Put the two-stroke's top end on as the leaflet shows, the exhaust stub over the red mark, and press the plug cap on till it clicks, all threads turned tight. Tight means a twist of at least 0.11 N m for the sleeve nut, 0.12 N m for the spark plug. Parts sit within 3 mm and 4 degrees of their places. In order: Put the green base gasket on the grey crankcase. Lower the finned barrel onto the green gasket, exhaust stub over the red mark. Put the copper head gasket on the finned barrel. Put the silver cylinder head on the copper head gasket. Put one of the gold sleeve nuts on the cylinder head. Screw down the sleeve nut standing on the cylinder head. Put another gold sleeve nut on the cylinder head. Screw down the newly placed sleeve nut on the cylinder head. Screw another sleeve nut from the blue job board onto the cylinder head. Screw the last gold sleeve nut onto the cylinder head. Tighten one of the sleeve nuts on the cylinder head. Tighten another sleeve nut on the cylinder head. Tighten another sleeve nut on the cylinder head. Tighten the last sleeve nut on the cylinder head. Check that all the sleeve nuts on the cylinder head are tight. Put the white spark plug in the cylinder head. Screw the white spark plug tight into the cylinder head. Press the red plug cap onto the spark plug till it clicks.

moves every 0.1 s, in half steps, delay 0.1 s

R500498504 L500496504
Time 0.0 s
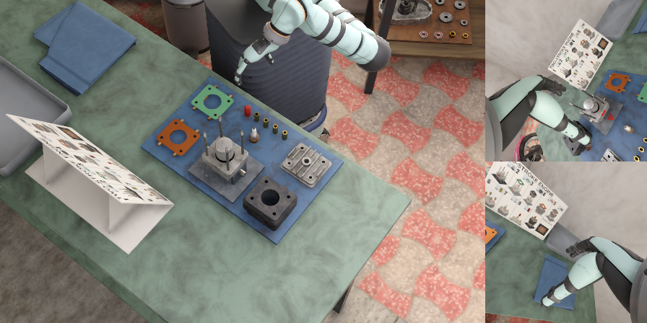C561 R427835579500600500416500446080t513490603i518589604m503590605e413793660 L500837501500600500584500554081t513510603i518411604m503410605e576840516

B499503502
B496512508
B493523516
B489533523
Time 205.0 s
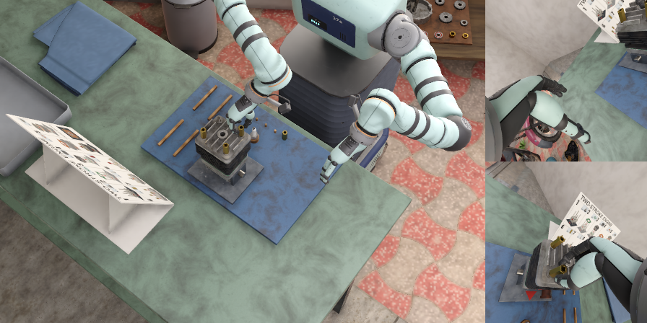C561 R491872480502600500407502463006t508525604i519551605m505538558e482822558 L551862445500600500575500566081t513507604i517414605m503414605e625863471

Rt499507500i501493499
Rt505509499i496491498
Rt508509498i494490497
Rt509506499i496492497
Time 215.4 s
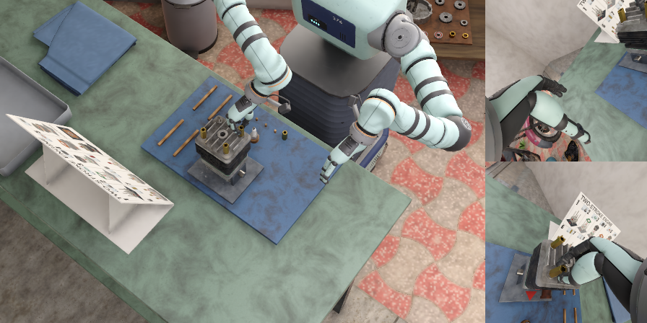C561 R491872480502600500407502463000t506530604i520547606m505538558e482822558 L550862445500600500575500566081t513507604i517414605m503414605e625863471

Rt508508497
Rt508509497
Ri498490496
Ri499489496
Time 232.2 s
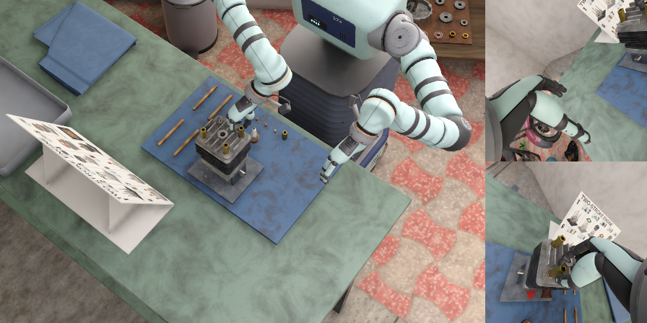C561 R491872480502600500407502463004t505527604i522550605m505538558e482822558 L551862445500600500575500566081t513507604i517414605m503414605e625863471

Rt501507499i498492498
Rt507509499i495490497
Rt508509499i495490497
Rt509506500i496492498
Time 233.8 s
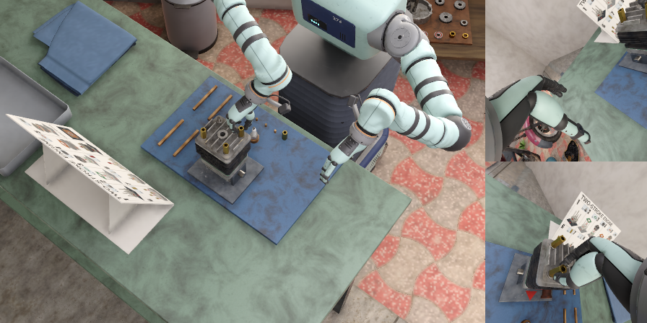C561 R491872480502600500407502463007t513525604i514551605m505538558e482822558 L551862445500600500575500566081t513507604i517414605m503414605e625863471

Rt492501500i507498499
Rt490504500i509495500
Rt493505500i506494500
Rt499507500i501493499
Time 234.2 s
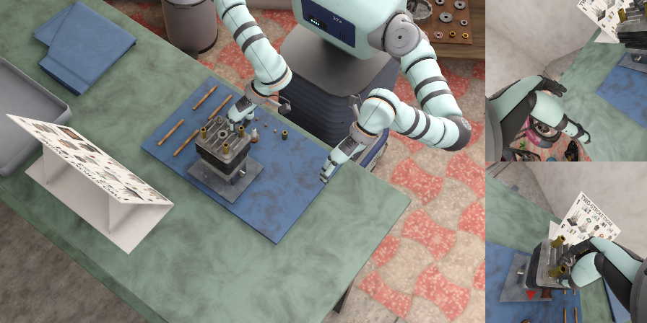C561 R491872480502600500407502463003t503527604i523548605m505538558e482822558 L550862445500600500575500566081t513507604i517414605m503414605e625863471

Rt505509499i496491497
Rt509510499i495490497
Rt509506499i495492497
Ri496492497
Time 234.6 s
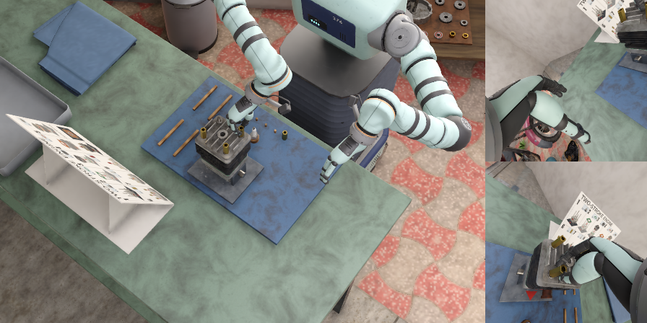C561 R491872480502600500407502463000t506531604i521546605m505538558e482822558 L551862445500600500575500566081t513507604i517414605m503414605e625863471

Rt508506498
R500498504t508508497i497491496
hold
Rt507509497i497490496
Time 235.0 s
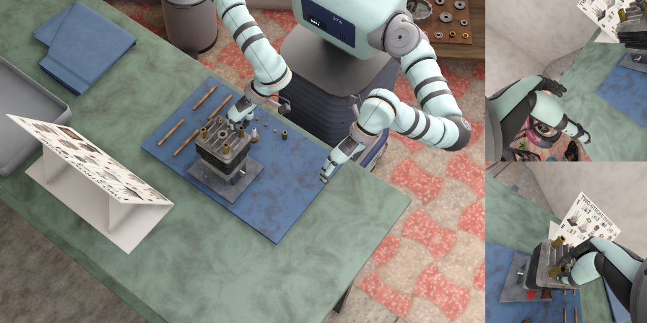C561 R491872480502600500407502463002t509528604i517548606m505538558e482822558 L550862445500600500575500566081t513507604i517414605m503414605e625863471

Rt507510497
hold
hold
Rt502500499i499499499
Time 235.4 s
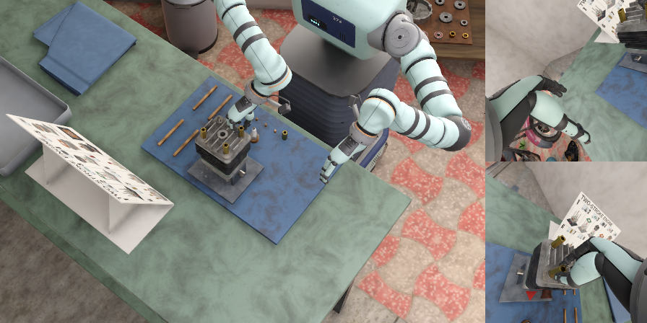C561 R491872480502600500407502463003t512527605i514549606m505538558e482822558 L550862445500600500575500566081t513507604i517414605m503414605e625863471

Rt502497499i499502499
Rt501497499i499502499
Rt498498499i502501499
Rt493500500i506499500
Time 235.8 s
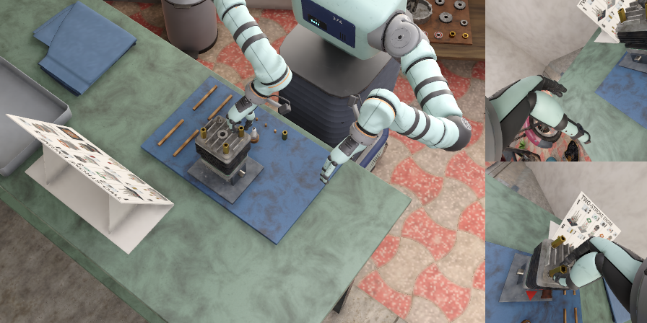C561 R491873480502600500407502463007t514525604i513551605m505538558e482822558 L551862445500600500575500566081t513507604i517414605m503414605e625863471

Rt490503500i509496500
Rt491505500i508495500
Rt497507500i504494499
Rt503508499i498492498
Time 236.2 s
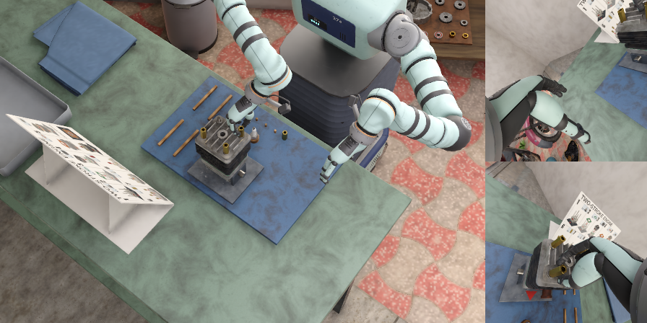C561 R491872480502600500407502463003t503527604i523548605m505538558e482822558 L550862445500600500575500566081t513507604i517414605m503414605e625863471

Rt508510499i495490497
Rt509507500
Rt509506499
Ri496492497
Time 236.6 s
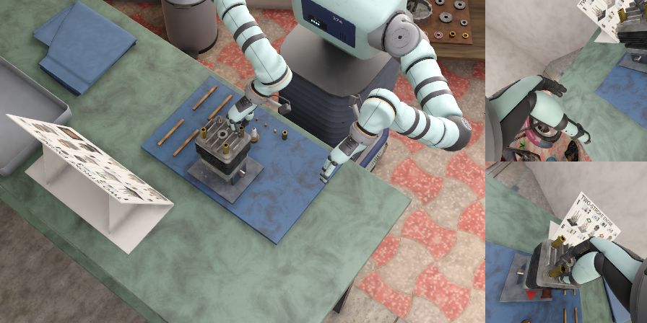C561 R491872480502600500407502463000t506530605i521546605m505538558e482822558 L551862445500600500575500566081t513507604i517414605m503414605e625863471

Rt508507498
Rt508508497i496491496
Rt508509497i497491496
Ri497490496
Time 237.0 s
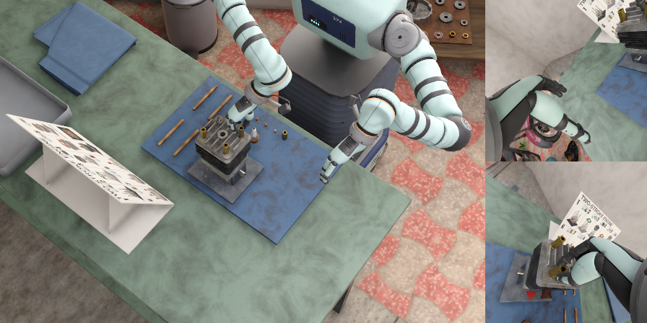C561 R491872480502600500407502463002t509528604i517548606m505538558e482822558 L550862445500600500575500566081t513507604i517414605m503414605e625863471

hold
Rt506511497
Rt502501499i498498499
Rt502499499i499501499
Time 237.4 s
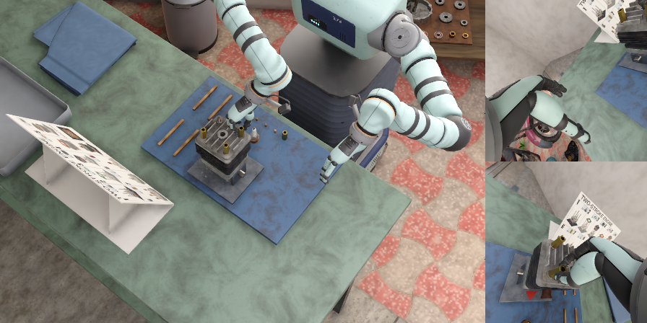C561 R491872480502600500407502463004t512527605i514549606m505538558e482822558 L550862445500600500575500566081t513507604i517414605m503414605e625863471

Rt501497499i499502499
R500498504t500498499i501502499
Rt495499500i505500500
Rt491502500i508497500
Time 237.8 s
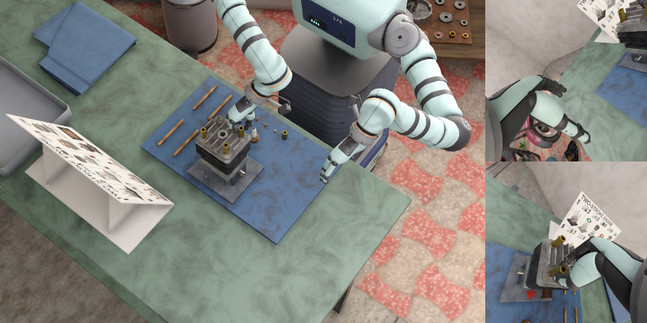C561 R491873480502600500407502463007t512525604i515552605m505538558e482823558 L551862445500600500575500566081t513507604i517414605m503414605e625863471

Rt490505500i509495500
Rt494506500i505494499
Rt501507499i500493498
Rt506509499i495491497
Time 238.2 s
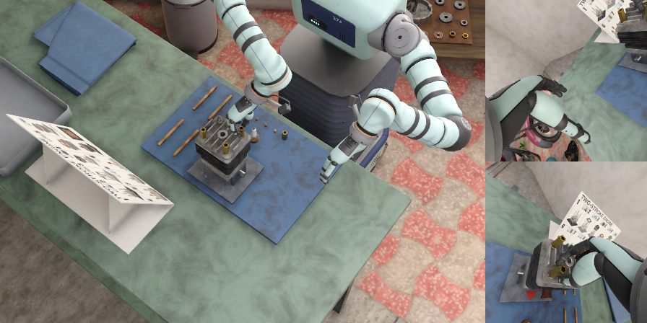C561 R491873480502600500407502463001t503529604i523547605m505538558e482823558 L550862445500600500575500566081t513507604i517414605m503414605e625863471

Rt508509498i494490497
Rt509506500i496492498
Rt508506499i497492497
Rt508507498
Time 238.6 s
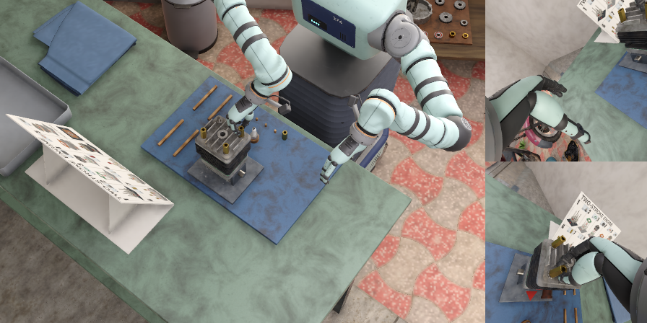C561 R491872480502600500407502463000t506530605i520547606m505538558e482823558 L551862445500600500575500566081t513507604i517414605m503414605e625863471

Rt508508497i497491496
Ri497491496
Rt508509497i497490496
hold
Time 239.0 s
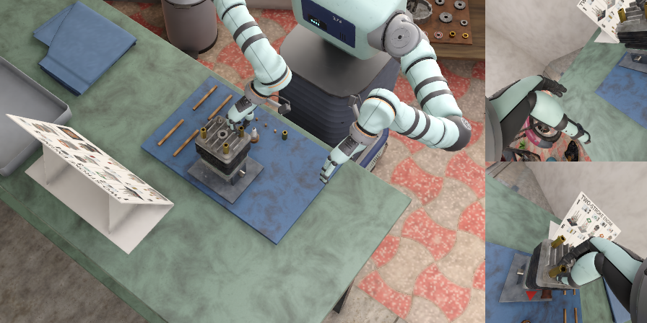C561 R491873480502600500407502463002t509528604i517548606m505538558e482823558 L550862445500600500575500566081t513507604i517414605m503414605e625863471

Rt507511497i499489496
hold
Rt502500499i498500499
Rt502497499i499503499
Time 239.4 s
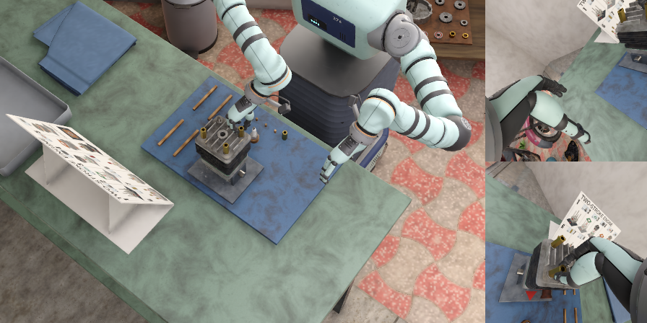C561 R491873480502600500407502463003t513527605i514549606m505538558e482822558 L550862445500600500575500566081t513507604i517414605m503414605e625863471

Rt500497499
Rt497498499i503501499
Rt493501500i507498500
Rt490504500i509496500
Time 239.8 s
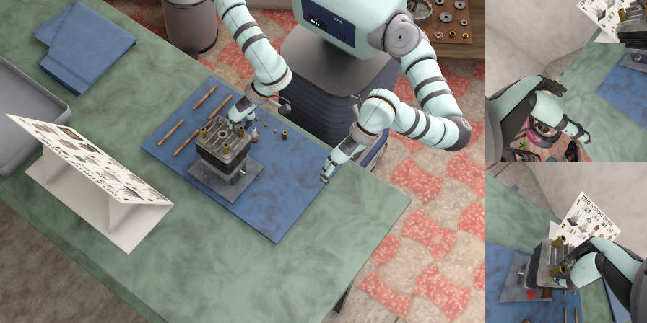C561 R491873480502600500407502463008t511524604i515552605m505538558e482823558 L551862445500600500575500566081t513507604i517414605m503414605e625863471

Rt493506500i507494500
Rt498506500i502493499
Rt504508499i497491498
Rt508509499i495490497
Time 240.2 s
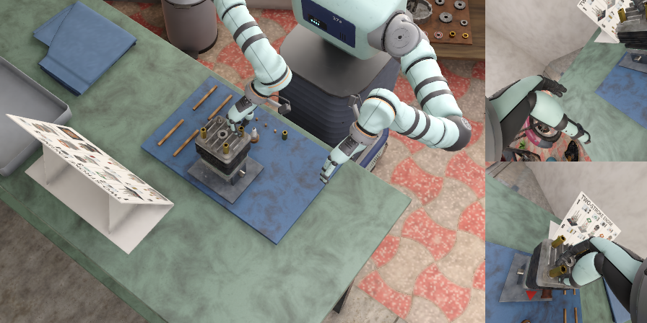C561 R491873480502600500407502463000t504530604i523545605m505538558e482823558 L551862445500600500575500566081t513507604i517414605m503414605e625863471

Rt509507499i495492497
hold
hold
Rt508508498i496492496
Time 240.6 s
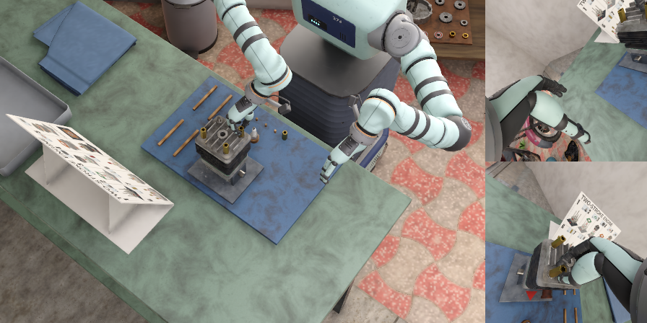C561 R491872480502600500407502463000t507529605i520547606m505538558e482823558 L551862445500600500575500566081t513507604i517414605m503414605e625863471

Rt508508497i496491496
Rt508509497
Ri498490496
Rt506511496
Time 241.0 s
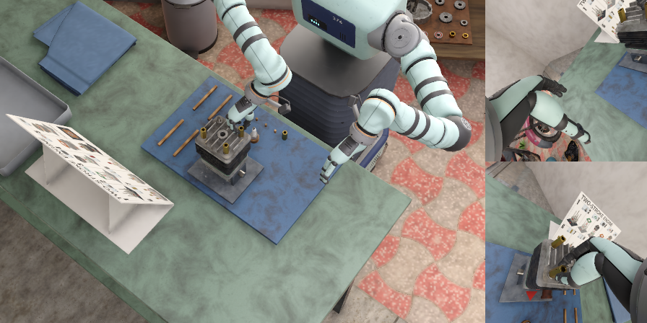C561 R491873480502600500407502463003t511527605i516548605m505538558e482823558 L550862445500600500575500566081t513507604i517414605m503414605e625863471

hold
Rt502501499i499498499
Rt502498499i499501499
Rt501497499i499502499
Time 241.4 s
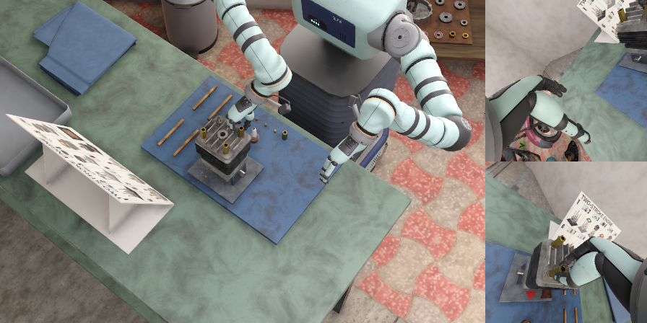C561 R491873480502600500407502463005t513526604i514550605m505538558e482823558 L550862445500600500575500566081t513507604i517414605m503414605e625863471

Rt499498499i502502499
Rt494500500i505500500
Rt491503500i509497500
Rt490505500i508495500
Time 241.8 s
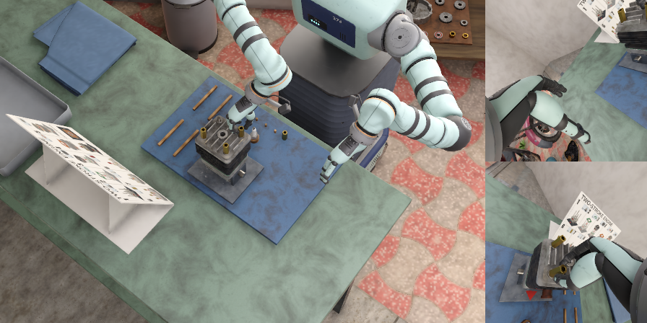C561 R491873480502600500407502463007t508525604i519551605m505538558e482823558 L551862445500600500575500566081t513507604i517414605m503414605e625863471

Rt495506500i504494499
Rt502507500i499492499
Rt507509499i495490497
Rt508509499i495490497
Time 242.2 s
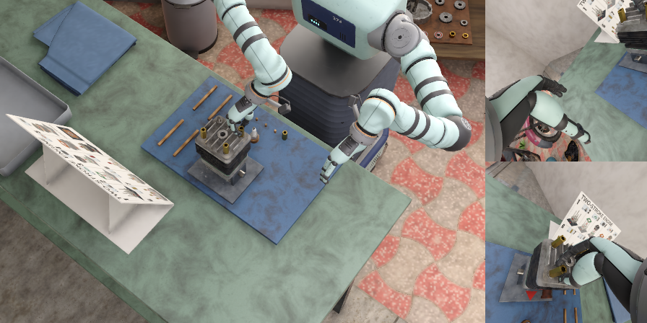C561 R491873480502600500407502463000t504531604i522545605m505538558e482823558 L550862445500600500575500566081t513507604i517414605m503414605e625863471

Rt509506499i496492497
hold
Ri496492496
Rt508508498
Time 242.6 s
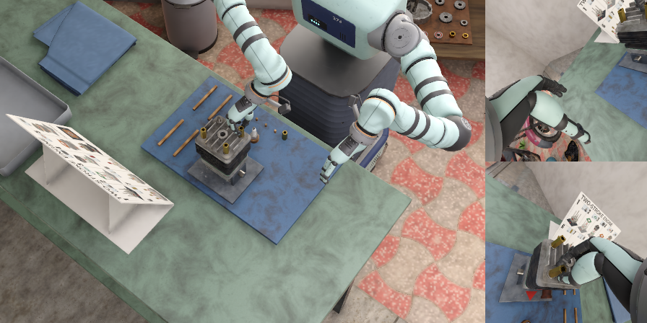C561 R491872480502600500407502463000t507529605i520547606m505538558e482823558 L550862445500600500575500566081t513507604i517414605m503414605e625863471

Rt508509497i496491496
Rt508509497
Rt507510496i498490496
Rt506511496i499489496
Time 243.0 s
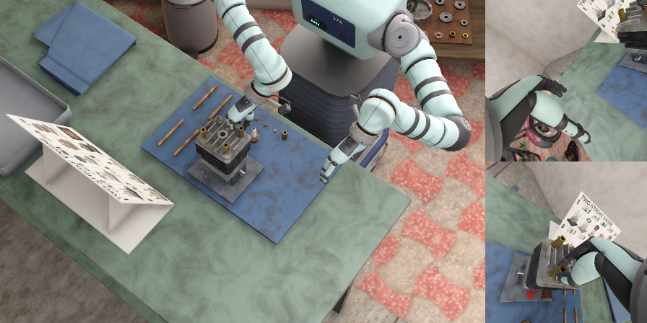C561 R491873480502600500407502463003t510528605i516549605m505538558e482823558 L550862445500600500575500566081t513507604i517414605m503414605e625863471

hold
Rt502499499i500500499
Rt501497499i500503499
Rt500497499
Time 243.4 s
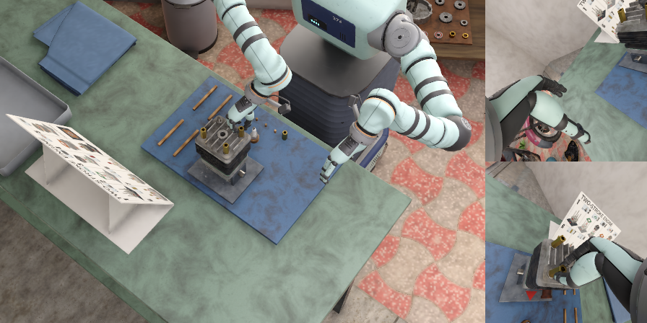C561 R491873480502600500407502463005t513526604i513550605m505538558e482823558 L550862445500600500575500566081t513507604i517414605m503414605e625863471

Rt496499500i504501500
Rt492501500i508498500
Rt490504500i509495500
Rt493506500i506494499
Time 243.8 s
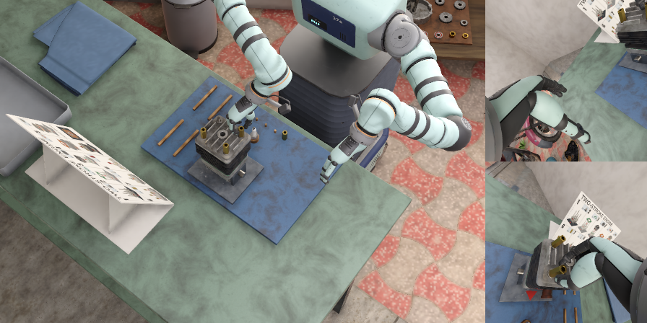C561 R491873480502600500407502463006t506526604i521550605m505538558e482823558 L551862445500600500575500566081t513507604i517414605m503414605e625863471

Rt499507500i500493499
R500498504t505509499i496491498
Rt508509498i495490497
Rt509506499i496492497
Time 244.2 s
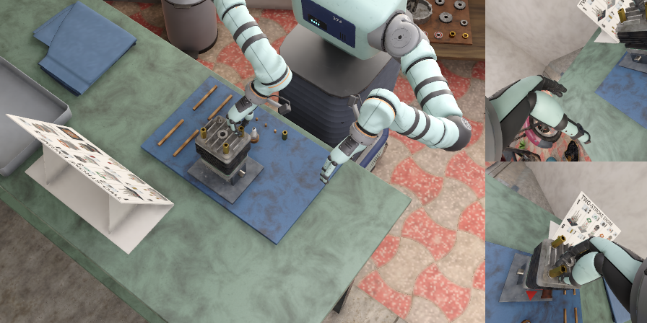C561 R491873480502600500407502463000t504531604i522546605m505538558e482823558 L551862445500600500575500566081t513507604i517414605m503414605e625863471

hold
Ri497492497
Ri497492497
Rt507507498
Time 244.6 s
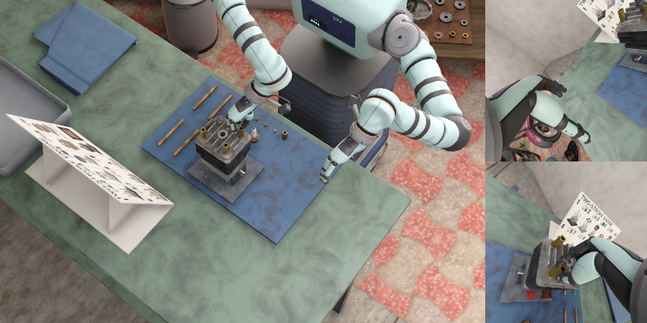C561 R491873480502600500407502463000t507530604i520547606m505538558e482823558 L550862445500600500575500566081t513507604i517414605m503414605e625863471

Rt507508498i497491496
hold
hold
Rt506509497
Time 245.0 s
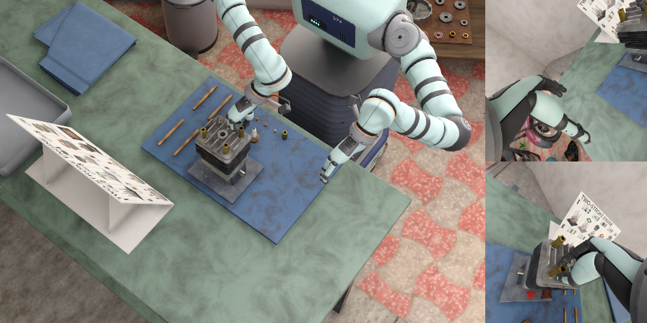C561 R491873480502600500407502463002t509529605i518548606m505538558e482823558 L550862445500600500575500566081t513507604i517414605m503414605e625863471

Rt501500499i500498499
Rt499497499i501501499
Rt498497500i501502499
Rt497499500i502500499
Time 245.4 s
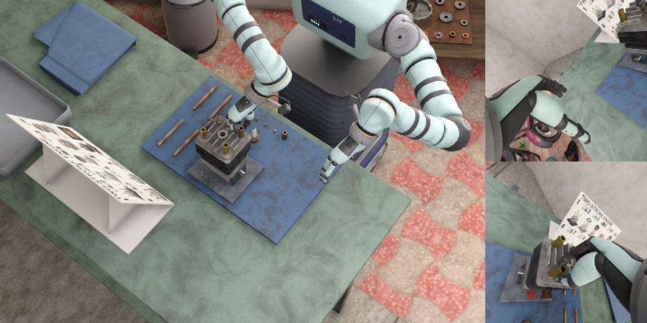C561 R491873480502600500407502463004t508526604i518550605m505538558e482823558 L550862445500600500575500566081t513507604i517414605m503414605e625863471

Rt496501500i504499500
Rt496503500i505497500
Rt496504500i504496500
Rt499505500i500495499
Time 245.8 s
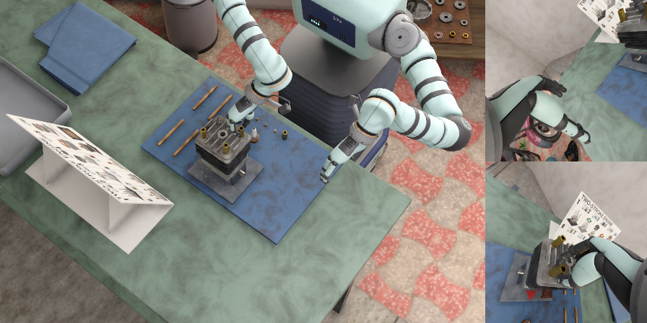C561 R491873480502600500407502463003t504527604i523549605m505538558e482823558 L551862445500600500575500566081t513507604i517414605m503414605e625863471

Rt504507499i496492498
Rt508509498i494490497
Rt510507499
Rt509506499i496492497
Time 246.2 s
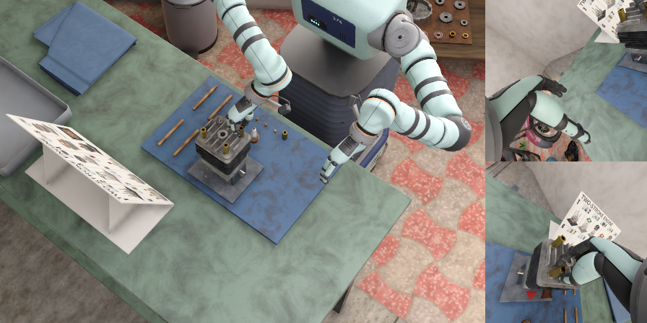C561 R491873480502600500407502463000t505531604i521547605m505538558e482823558 L550862445500600500575500566081t513507604i517414605m503414605e625863471

hold
Ri498492497
hold
hold
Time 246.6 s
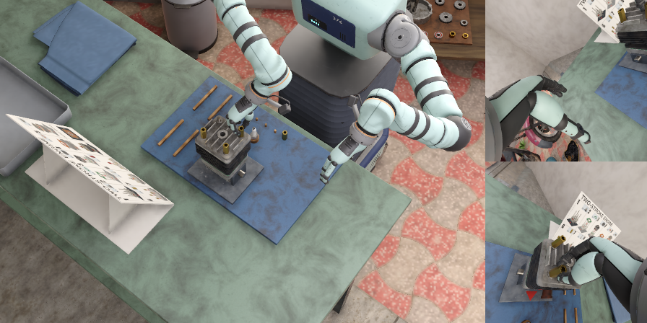C561 R491873480502600500407502463001t507529605i520547606m505538558e482823558 L550862445500600500575500566081t513507604i517414605m503414605e625863471

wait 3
Rt505510498i497490496
Rt502506498i499493497
Rt497501499i502498498
Rt496499499i504500499
Rt499498500i501501500
Rt503496500i497503500
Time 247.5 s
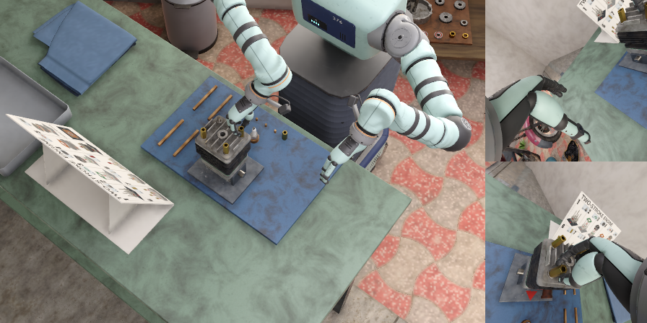C561 R491873480502600500407502463002t503529604i523548605m505538558e482823558 L550862445500600500575500566081t513507604i517414605m503414605e625863471

Rt507496500i493503500
Rt508496500i492503500
Rt499501500i501500500
Rt502501500i498502500m500499503
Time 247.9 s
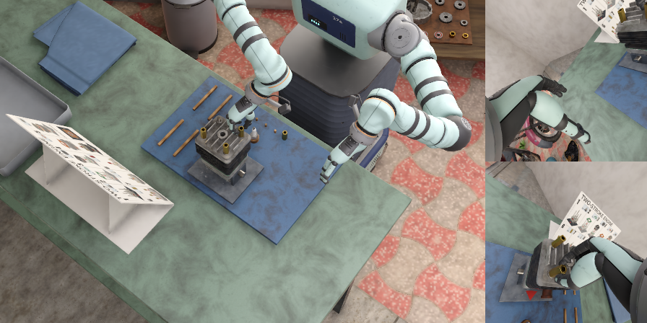C561 R491873480502600500407502463007t510525604i516552605m505538558e482823558 L551862445500600500575500566081t513507604i517414605m503414605e625863471

Rt503501500i497502500m500499504
Rt504498500i496503500m500499504
R500486504t502493500i497507500
R500470504t501493500
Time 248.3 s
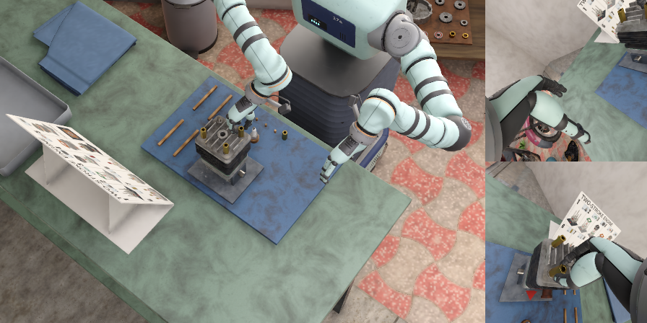C561 R491872480502600500407502463009t512524604i514555605m505537562e482822559 L550862445500600500575500566081t513507604i517414605m503414605e625863471

R502454504
R504442508t500498500
R520444524
R544458544
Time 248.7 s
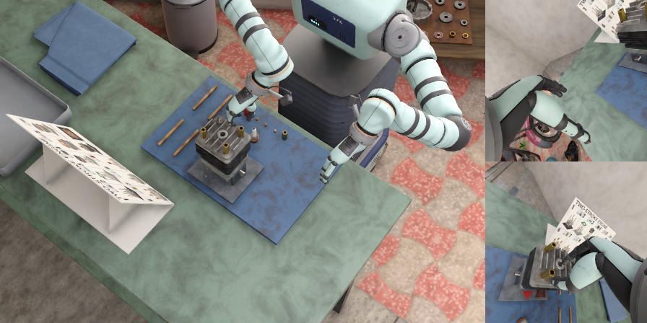C561 R493861482502600500407502463016t512519604i513559605m505537562e485816561 L551862445500600500575500566081t513507604i517414605m503414605e625863471

R562476560
R570492570e500478520
R574504572
R574512572
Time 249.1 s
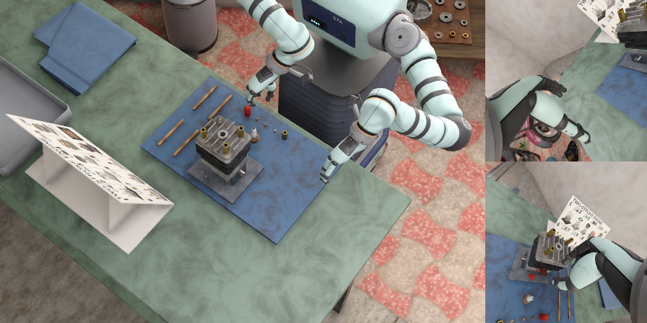C561 R506859494502600499407501463017t512519604i513559605m505537562e485811565 L551862445500600500575500566081t513507604i517414605m503414605e625863471

R566534564502500500500
R558558552
R540578534
R522592516
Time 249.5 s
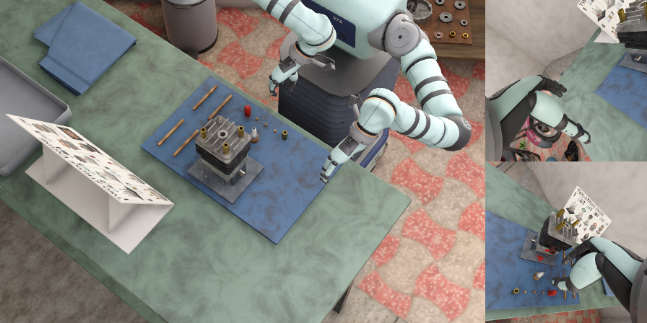C561 R520871507501600500407501463017t512519604i513559605m505537562e487812564 L551862445500600500575500566081t513507604i517414605m503414605e625863471

R510598506e494560456
R504600502500500500500e492568456
R504598502
R504596500
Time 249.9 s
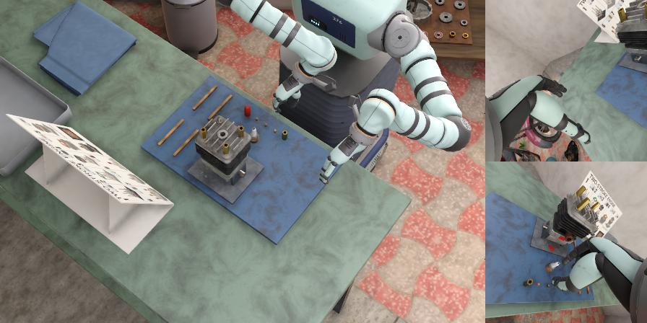C561 R522894507501600500407501463017t512519604i513559605m505537562e486825555 L550862445500600501575500566081t513507604i517414605m503414605e625863470

R504586500
R502570502
R502550502500500500500
R502532502
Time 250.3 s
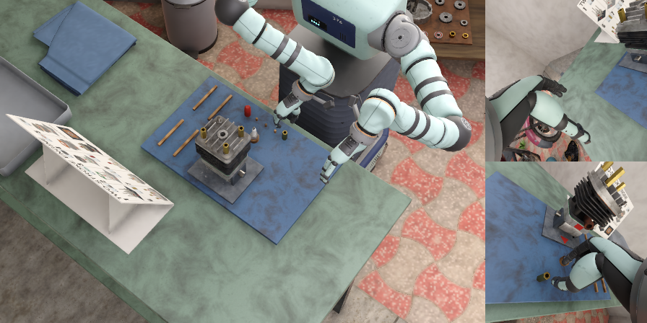C561 R523911506501600500407501463017t512519604i513559605m505537562e487835550 L551862445500600500575500566081t513507604i517414605m503414605e625863471

R500516502
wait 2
R500496504
hold
R498500502
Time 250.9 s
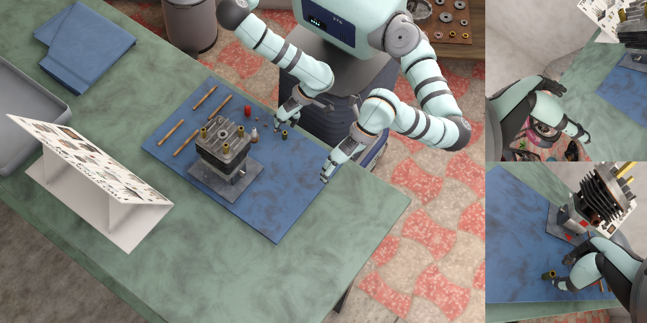C561 R523913507501600500407501463017t512519604i513559605m505537562e487837549 L551862445500600500575500566081t513507604i517414605m503414605e625863471

R498510504
R498520504
R498526504498500502500
R498530504
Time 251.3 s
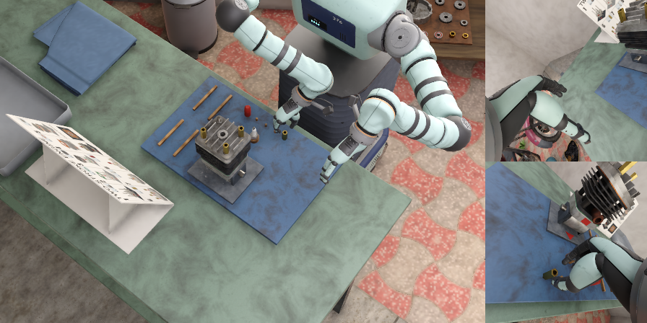C561 R523917507501600500407501463017t512519604i513559605m505537562e487839548 L550862445500600500575500566081t513507604i517414605m503414605e625863471

R498524504
R500514504
R500504502
hold
